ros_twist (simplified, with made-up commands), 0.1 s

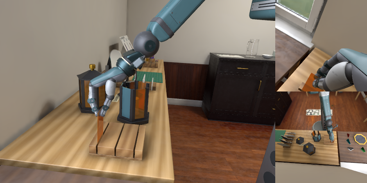R -61 732 881, -28 9 -96, 23 97 2, 0, tips 15 40 125, 21 53 125, 4 53 126. Base. Camera -572 698 1123, 94 -13 -33, -13 -99 5

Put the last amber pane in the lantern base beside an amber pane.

twist: {linear: {x: 0.000, y: 0.001, z: 0.048}, angular: {x: 0.00, y: 0.00, z: 0.00}}
gripper: {position: 0.000}
thumb: {thumb_x: 0.015, thumb_y: 0.052, thumb_z: -0.055}
index: {index_x: -0.001, index_y: -0.037, index_z: -0.032}
middle: {middle_x: 0.001, middle_y: -0.024, middle_z: -0.014}
cmd_vel: {linear: {x: 0.000, y: 0.000}, angular: {z: 0.00}}
